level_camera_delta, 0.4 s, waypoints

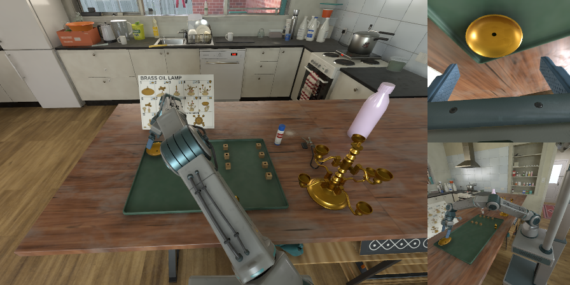R -269 551 678, -45 88 13, -30 -1 -95, 110. Base. Camera 1542, 0 65 76, 100 0 0

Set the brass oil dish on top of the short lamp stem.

R482538506501503501501 B500500500
